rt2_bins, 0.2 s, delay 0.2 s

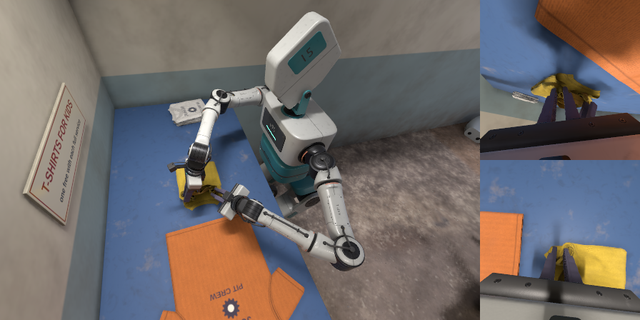R 556 110 45, 27 1 -96, -8 -100 -4, 16. L 433 126 44, 29 -75 -59, 76 56 -34, 16. Base. Camera 564 619 858, -27 -60 -76, -94 33 8

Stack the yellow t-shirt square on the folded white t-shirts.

0 128 134 127 130 126 129 223 128 135 127 128 128 128 223 128 128 128
